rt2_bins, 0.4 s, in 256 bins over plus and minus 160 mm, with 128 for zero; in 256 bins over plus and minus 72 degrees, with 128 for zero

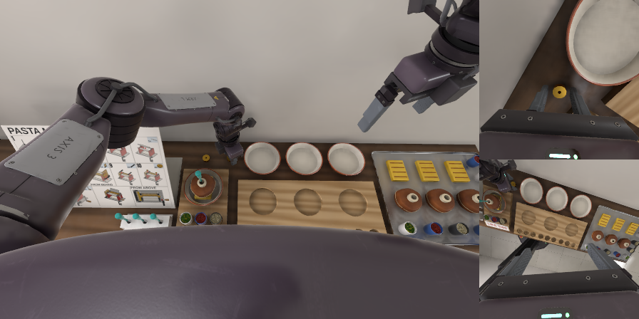R 377 -279 437, 0 0 -100, 34 -94 0, 110. L 510 32 20, 0 0 -100, -87 -49 0, 42. Base. Head 0 63. Camera 120 -2 768, 45 0 -89, 0 -100 0

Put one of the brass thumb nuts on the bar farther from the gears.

0 128 128 128 128 128 128 0 128 128 128 128 128 128 250 128 128 128 128 128
